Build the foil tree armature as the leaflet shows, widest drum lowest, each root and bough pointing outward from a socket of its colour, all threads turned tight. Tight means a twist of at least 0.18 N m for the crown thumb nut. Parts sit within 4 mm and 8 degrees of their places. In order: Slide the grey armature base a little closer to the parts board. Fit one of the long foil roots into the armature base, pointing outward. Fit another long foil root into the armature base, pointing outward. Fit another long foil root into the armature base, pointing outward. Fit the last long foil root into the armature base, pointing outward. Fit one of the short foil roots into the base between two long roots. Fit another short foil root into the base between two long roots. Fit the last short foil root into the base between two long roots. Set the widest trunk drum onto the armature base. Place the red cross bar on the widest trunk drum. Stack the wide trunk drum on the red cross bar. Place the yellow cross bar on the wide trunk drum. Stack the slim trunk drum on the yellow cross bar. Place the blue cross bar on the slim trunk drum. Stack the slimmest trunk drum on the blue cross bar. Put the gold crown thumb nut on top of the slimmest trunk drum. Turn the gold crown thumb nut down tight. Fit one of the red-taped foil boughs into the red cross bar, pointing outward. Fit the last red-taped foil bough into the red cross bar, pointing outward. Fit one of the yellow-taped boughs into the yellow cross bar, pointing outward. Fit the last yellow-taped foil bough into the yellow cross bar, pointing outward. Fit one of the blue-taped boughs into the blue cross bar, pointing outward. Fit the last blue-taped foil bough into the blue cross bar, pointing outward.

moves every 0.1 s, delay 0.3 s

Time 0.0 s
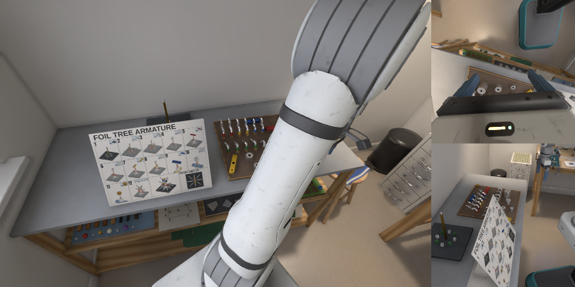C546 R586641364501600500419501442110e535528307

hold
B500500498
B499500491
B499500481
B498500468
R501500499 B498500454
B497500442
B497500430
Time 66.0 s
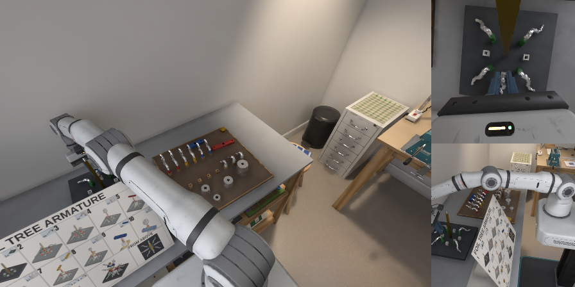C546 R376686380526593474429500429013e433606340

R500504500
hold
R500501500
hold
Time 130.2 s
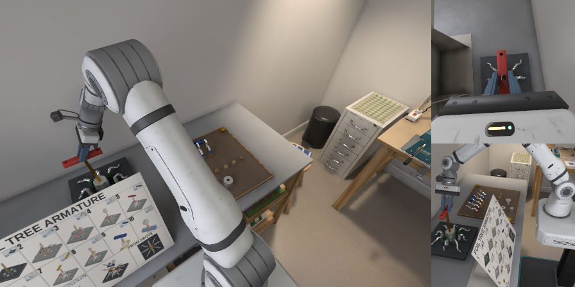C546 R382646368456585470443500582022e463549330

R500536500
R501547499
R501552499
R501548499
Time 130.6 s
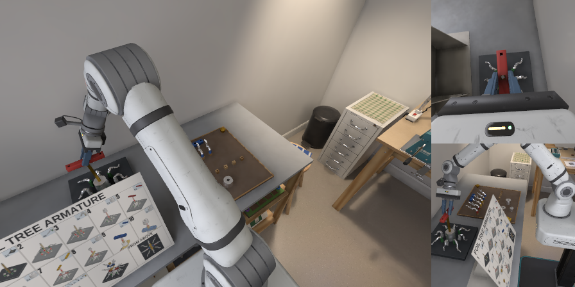C546 R382652369456585470443500582022e461551332

R501540499
R501527499
R501516499
R500507499
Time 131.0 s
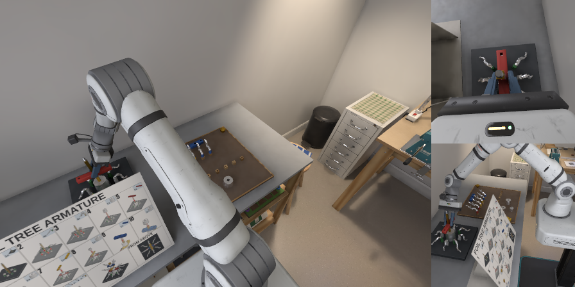C546 R382673368456584470443500582022e456560337

hold
hold
R501500499500500499511
hold
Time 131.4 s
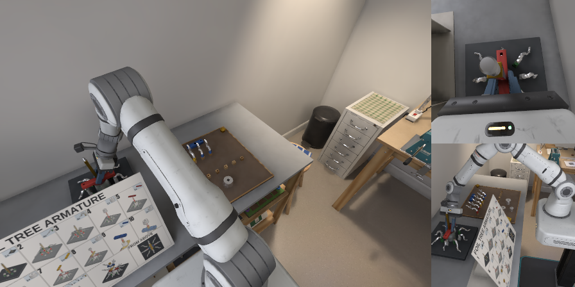C546 R382681368456585470444500583022e454565339

hold
hold
R500497501
R502491502
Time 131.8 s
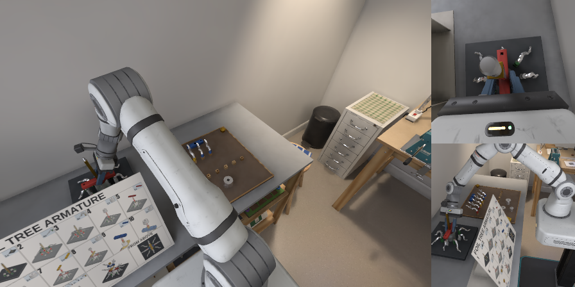C546 R382681368456585470444500583033e454565339

R505484504
R510480507500499501500
R516481509500498500500
R529486513500496500500
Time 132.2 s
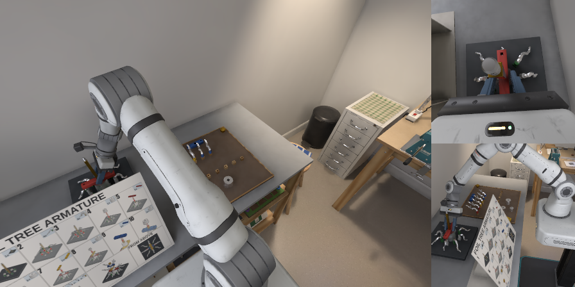C546 R382679369457585470444500583033e454564339

R542491515500494499500
R553496514500493499500
R557500509500492499500
R559504504500491499500
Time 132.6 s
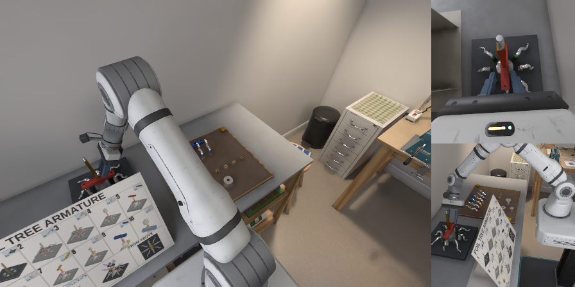C546 R391672373457585469440500580033e459559340

R560506503500491498500
R559507502499492498500
R559507501499492498524
R559507500499491498500
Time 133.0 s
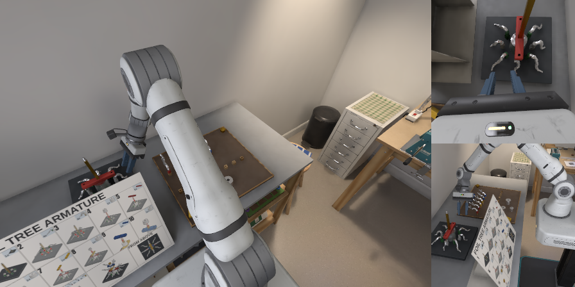C546 R411672377462585465433500574033e470555344

R559507500499491499500
R559507499499492499500
R560507499500493499500
R559506499500493499500
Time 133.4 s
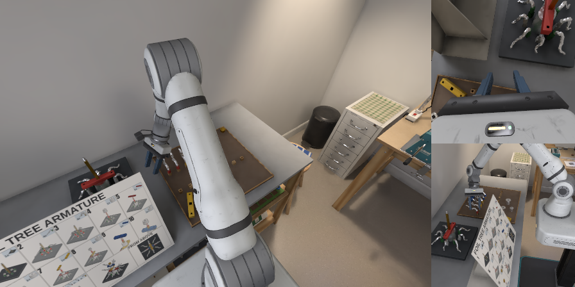C546 R438675378469586459424503565049e480553347

R559506499500492500500
R559506499499492500500
R559506498499492500500
R559506497500492500500
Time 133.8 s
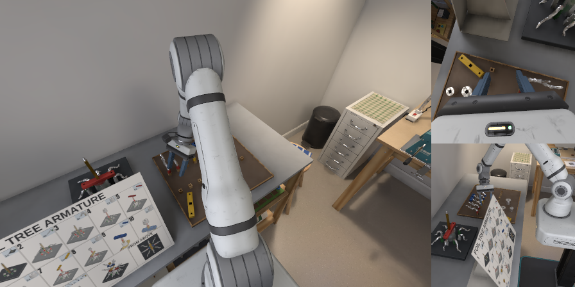C546 R462678378473586456418503557057e491552351

R559507498500492500500
R559507498500492501500
R558507498500492501500
R553506497501492501500
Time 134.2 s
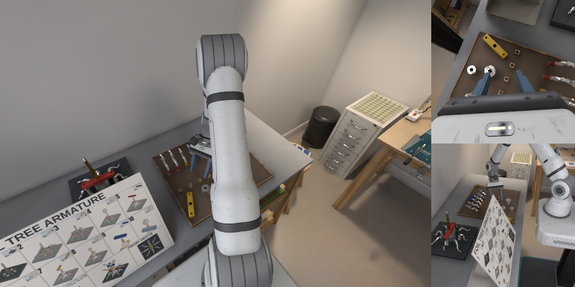C546 R486681377477585453412503547057e503553354

R545507497501492501500
R529510499500494501500
R514512500500496501500
R504508500
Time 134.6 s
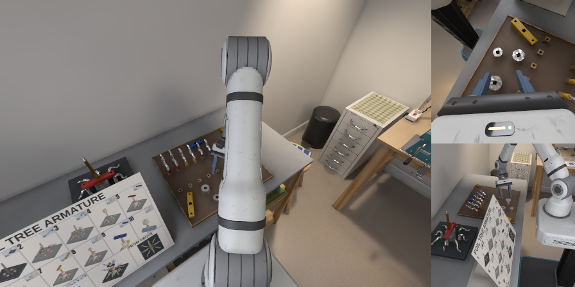C546 R508683376481585451407501538057e515554355

hold
hold
hold
R499500501
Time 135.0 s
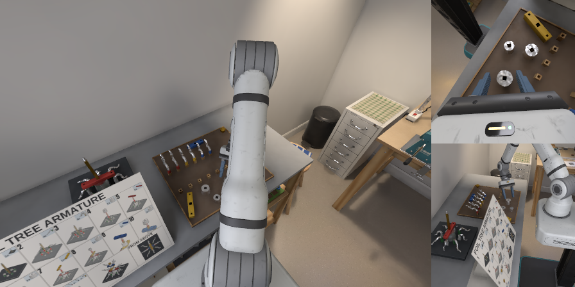C546 R514687375482585450406500533057e520557358

hold
hold
hold
R500505501500499500500
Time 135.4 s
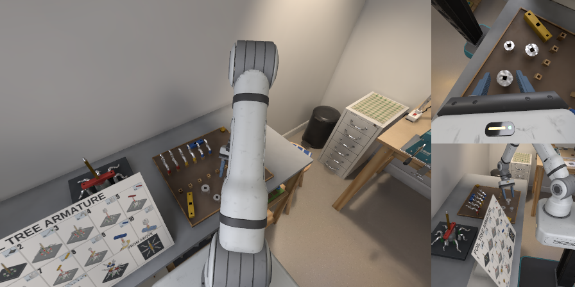C546 R514687376482585450406500533057e519557358

R499510502
R499515503
R499516502
R500515500
R500512500
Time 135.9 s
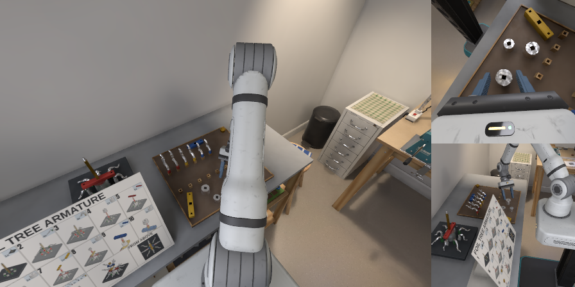C546 R513690376483585450405500532057e519559359

R500507500
R500503500
hold
R500501500500499500496
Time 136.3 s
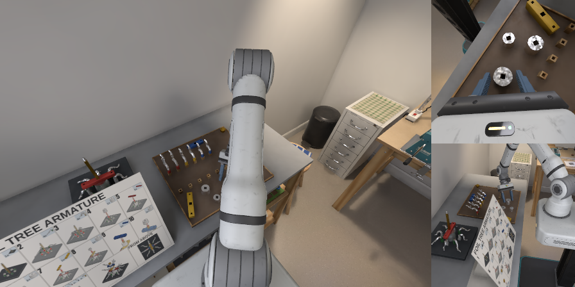C546 R513695377483585450405500532057e519563362

R500500500
R500500500500500500496
R500499500500500500496
R500500500
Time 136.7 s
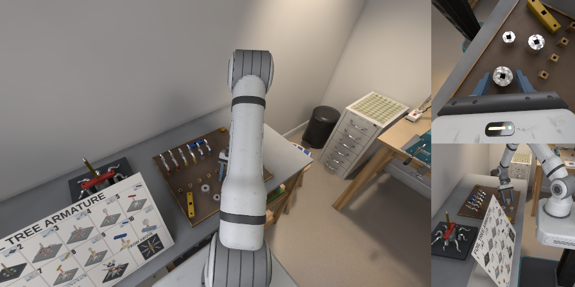C546 R513696377483585450405500532056e519564363

R500500500500500500496
hold
R500500499500500500496
hold
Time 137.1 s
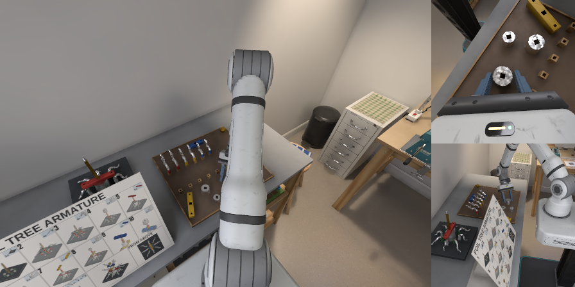C546 R513696377483585450405500532045e519564363

R500500500500500500496
hold
R500500500500500500496
hold
R500500500500500500506
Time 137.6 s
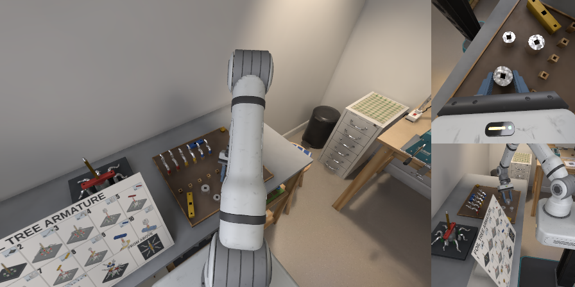C546 R513696377483585450405500532041e519564363

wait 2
R499491500
R497483500500501499500
R488476500500502499500
R477476501499503499500
R464475502499504500500
R454475503499505500500
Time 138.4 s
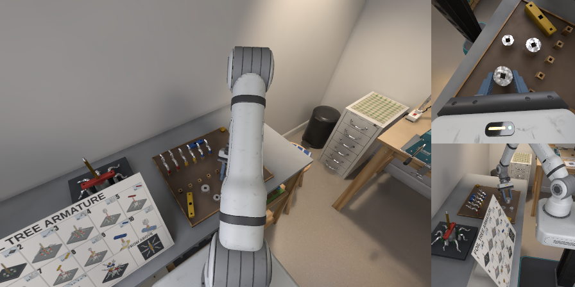C546 R512692377483585450405500533041e519562361

R449475503499505500500
R447476503499504499500
R447478503499504500500
R447478503499504500500
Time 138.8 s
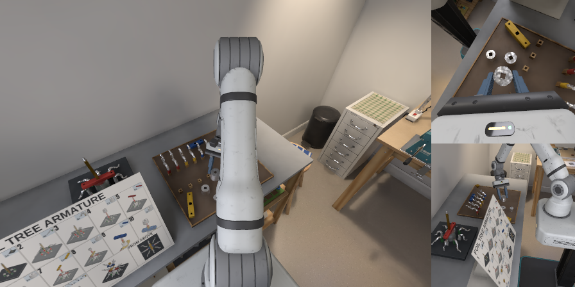C546 R497682377481585450407502538041e511555356

R448478502500504500500
R448478503500504500500
R447478502500504501500
R447478502500504501500
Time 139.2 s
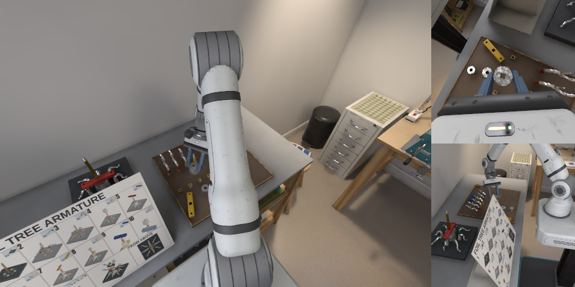C546 R476673378479584450410503543041e500551351

R447478502500504501500
R447478502500504500500
R447479502500505500500
R447479502500505501500
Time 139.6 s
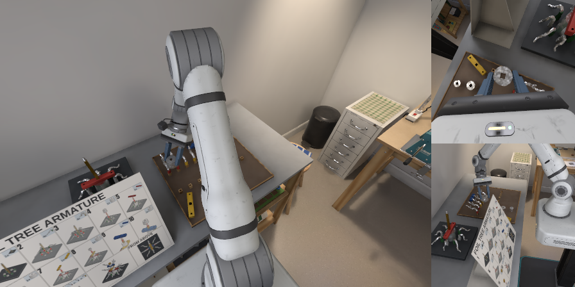C546 R454664379477584452412503547041e491548346

R447478502501504501500
R447478502501504501500
R447478501501504501500
R447479500500505501500
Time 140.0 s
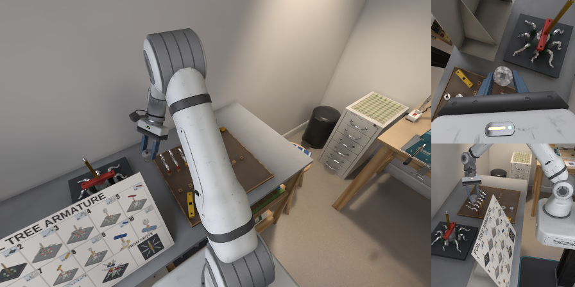C546 R433655380474584453415502553041e482548342

R447479500500505501500
R447480500501505501500
R451483499501505501500
R458487497501505501500
